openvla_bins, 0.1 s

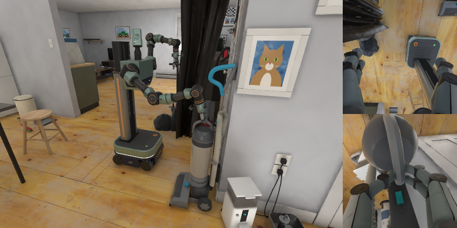R 233 47 1172, 31 83 46, 23 -54 81, 11, tips 0 -15 144, 12 14 146, -12 13 146. L 43 -495 1746, -1 92 38, -28 37 -89, 126, tips 0 75 145, 12 -74 147, -12 -74 147. Camera 1195, 1 -92 -38

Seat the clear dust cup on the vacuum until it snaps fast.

128 129 128 128 128 128 0 128 128 128 128 128 128 128 128 128 128 128 128 128 128 128 255 128 128 128 128 128 128 128 128 128
